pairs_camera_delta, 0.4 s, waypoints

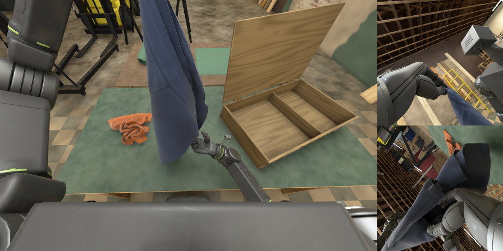R 24 30 480, -42 -60 -68, -87 4 49, 54, tips 13 6 105, 19 72 106, 5 73 105, -9 34 56, -18 33 51. L -52 -210 162, 65 72 25, -50 15 85, 0, tips 12 -33 105, 18 -43 106, 3 -42 107, -10 -38 102, -23 -39 92. Base. Head 0 56. Camera 679, 0 -56 -83

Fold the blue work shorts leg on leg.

R: position x=-28 y=-20 z=-10 rotation rx=-0.1 ry=+0.1 rz=-0.1 grip=+1 thumb thumb_x=+0 thumb_y=+0 thumb_z=+0 index index_x=+0 index_y=+0 index_z=+0 middle middle_x=+0 middle_y=+0 middle_z=+0 little little_x=+0 little_y=+0 little_z=+0 | L: position x=+0 y=+0 z=+0 rotation rx=-0.1 ry=+0.0 rz=+0.0 thumb thumb_x=+10 thumb_y=-46 thumb_z=-35 index index_x=-4 index_y=+26 index_z=-16 middle middle_x=+3 middle_y=+17 middle_z=-11 ring ring_x=+0 ring_y=+0 ring_z=+0 little little_x=+0 little_y=-1 little_z=+0 | base forward=+0 left=+0 turn_left=+0.0
